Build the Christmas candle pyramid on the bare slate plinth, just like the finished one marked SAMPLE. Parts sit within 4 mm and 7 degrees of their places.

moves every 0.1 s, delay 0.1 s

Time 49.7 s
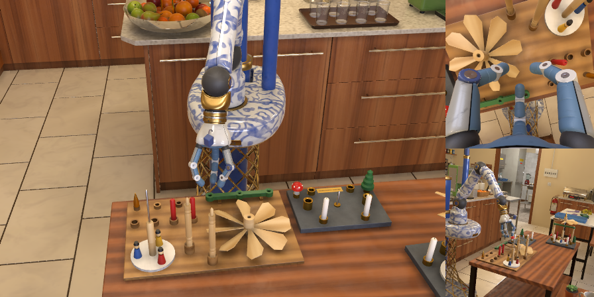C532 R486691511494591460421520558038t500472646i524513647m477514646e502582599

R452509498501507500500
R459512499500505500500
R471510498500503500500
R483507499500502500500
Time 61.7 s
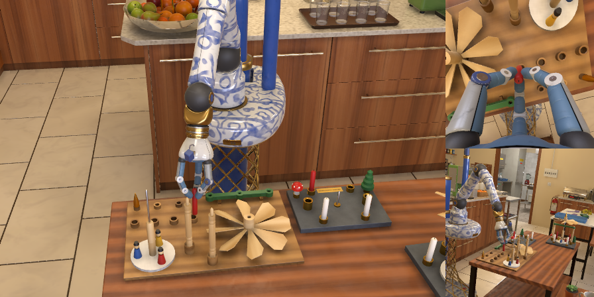C532 R478700512495592460421520557008t500487645i509506646m489506646e494585594

R546482509502486502500
R552489509501484501500
R553495509499483500500
R553497509499482500500
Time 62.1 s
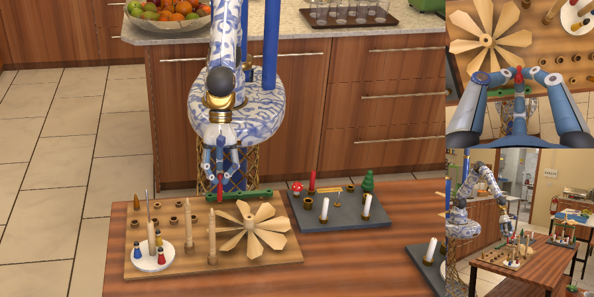C532 R497692516500592461410517541008t500487645i509506646m489506646e501581602

R553498509499481500500
R552498509499481500500
R551499508500482499500
R550499508501482498500e500502497
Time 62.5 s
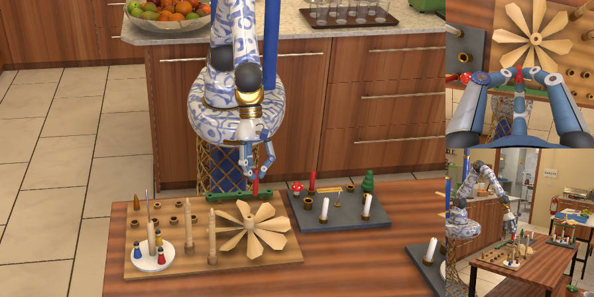C532 R520691520510592461402517514008t500487645i509506646m489506646e505580605

R550499508501481498500e500502495
R550499509501481499500e503503493
R551500510502481499500e507505492
R551502512503482500500e510506491
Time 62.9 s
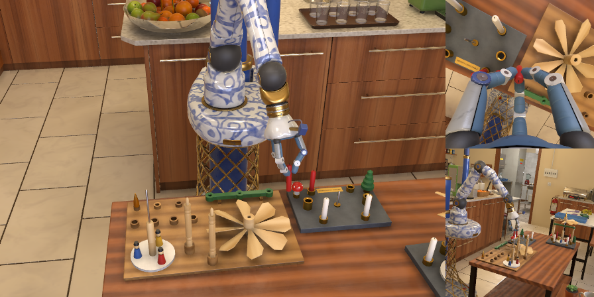C532 R543691524521592466402518487008t500487645i509506646m489506646e506581603

R551503515503482501500
R551505518503483501500
R549507521502484501500
R548509522502486501500
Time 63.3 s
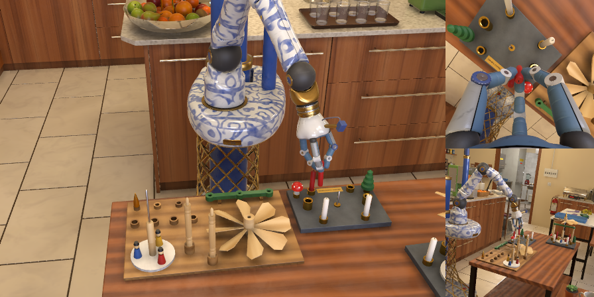C532 R565692532527594477409517462008t500487645i509506646m489506646e512584599

R543511521501489501500
R537512517500491500500i480486484m522489484
R526509512500494499500
R516506507500497499500
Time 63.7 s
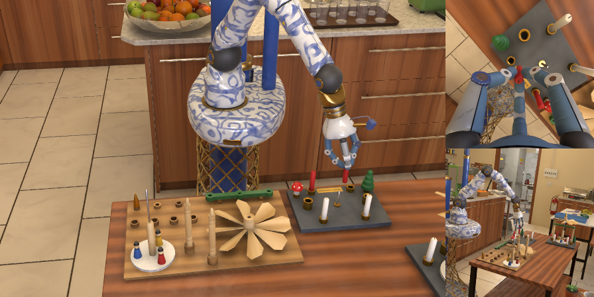C532 R584697541529594484417516447008t500487645i509506646m489506646e521588597

R507503503
hold
R500499500
hold
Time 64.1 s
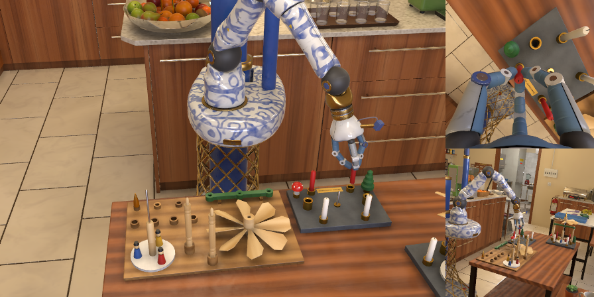C532 R588699543530594484418517445008t500487645i509505646m489506646e524589597

hold
hold
R499502499501500501500
R499504499502500502500
R500507500503500502500
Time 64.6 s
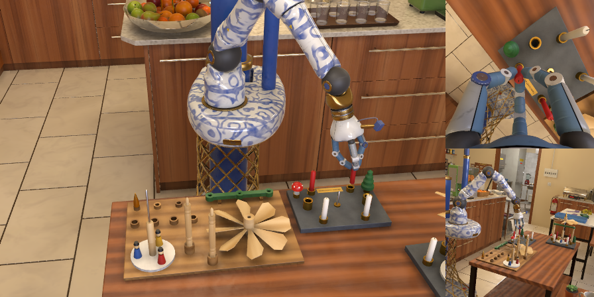C532 R588699543529595485418517445008t500487645i509505646m489506646e524589596

R500508500
R500507500
R499507500
R499508500
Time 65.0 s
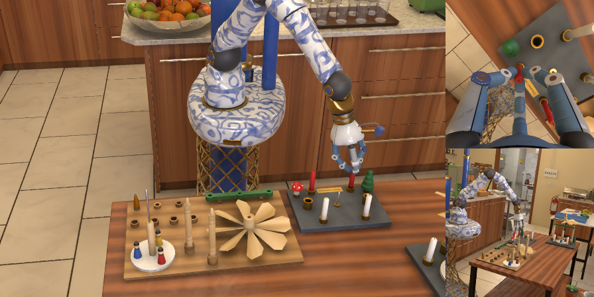C532 R588703543528595487418517445008t500487645i509505646m489506646e525591594

R500508500
R500508500
R500508500m521488486
R500508500
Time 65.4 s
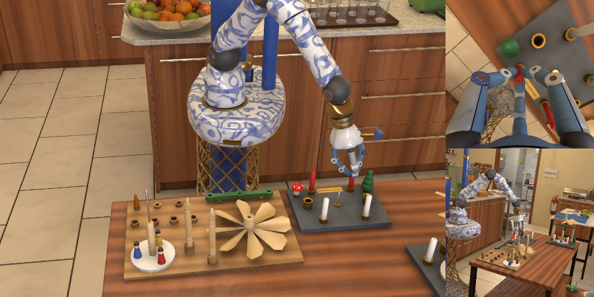C532 R588706543528595487418517445008t500487645i510505646m490506645e526592593

R500506500
R500504500
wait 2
R500502500t500509496i489493493m511494494
R500501500t500501500i499500500m501500500
R500501500t500499500i501500500m499500500
Rt500498500i501501500m499501500
Rt500498499i501501499m498501499
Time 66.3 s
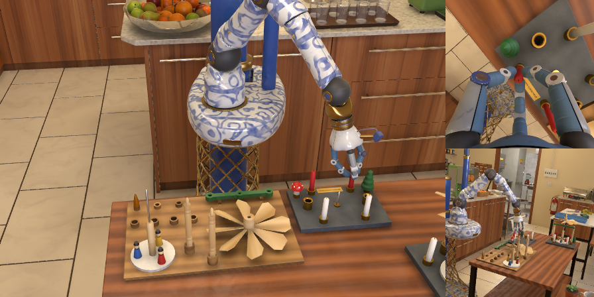C532 R588706543528595487418517445011t500485646i511506646m489507646e526593593

Rt500498499i502501499
Rt500495500i506504500m494503500
hold
R500498500i505504501m495503501
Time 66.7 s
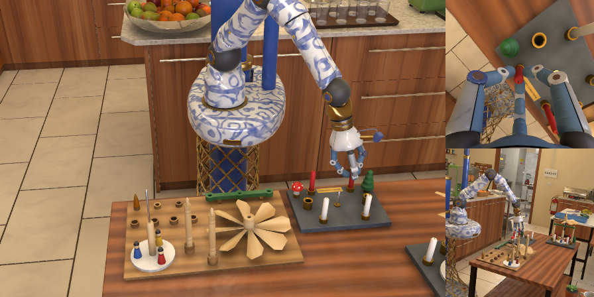C532 R588707543528595487418517445019t500481645i515508646m485509645e527593592

R500493500t500493501i508505501m493504501
R499487500t500489501i511506501m489506501
R499478499
R496471498500501500500
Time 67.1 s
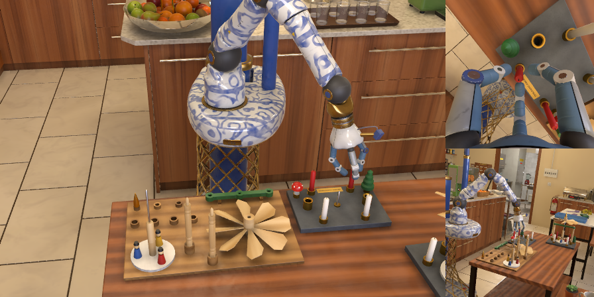C532 R588704543528595487418517445035t500474646i522513647m478512646e526592594

R486470495500505500500t500497500
R474473491500509499500t500499500
R462478486499511498500
R454484484497513498500
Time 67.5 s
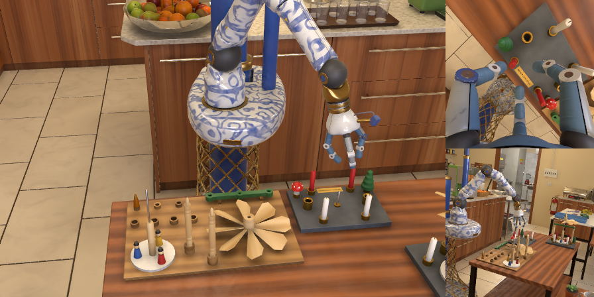C532 R582692540528595485414517451048t500468647i528516647m472516647e520586599

R451488482496515497500
R450490482495516497500
R450491482494516498500
R451492483494517498500
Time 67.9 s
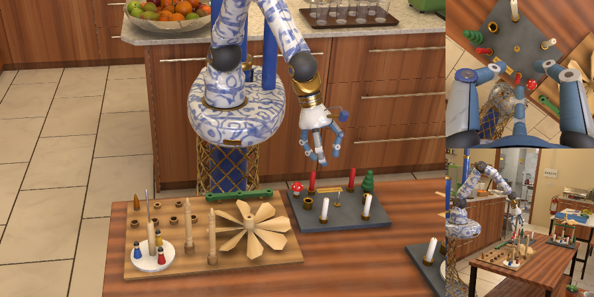C532 R559685531527592472406519472048t500468647i528516647m472516647e509579607

R453493483495518499500
R453494482496518501500
R453493482498518503500
R454493482499518503500
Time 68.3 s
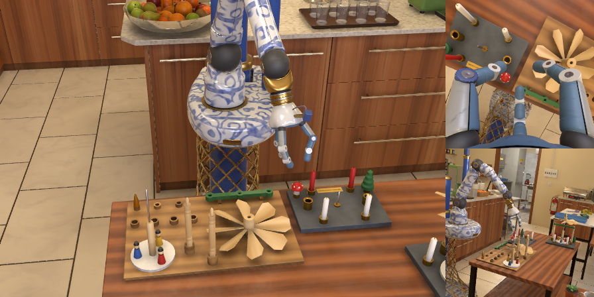C532 R538682522519589459402519497048t500468647i528516647m472516647e506578610

R454493482499518503500
R453493482499518503500
R453493482500519502500
R453493482500519501500
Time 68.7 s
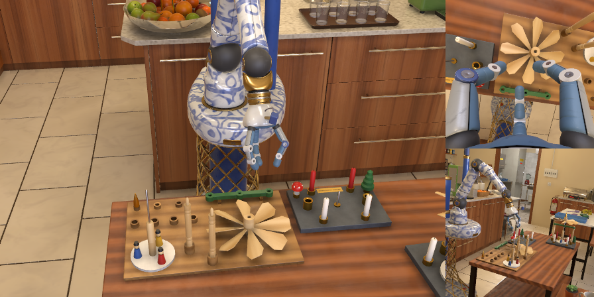C532 R519679515506589455403517520048t500468647i528516647m472516647e505578610

R452493480500518501500
R451493480501518500500e494506484
R451494480502517499500
R450494480502516499500
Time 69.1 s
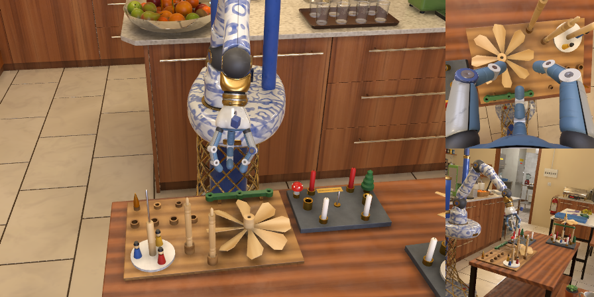C532 R498676507494590457413516546048t500468647i528516647m472516647e504580605

R451495479501516499500
R451497478500515498500
R452502477499514498500
R454507476498513499500
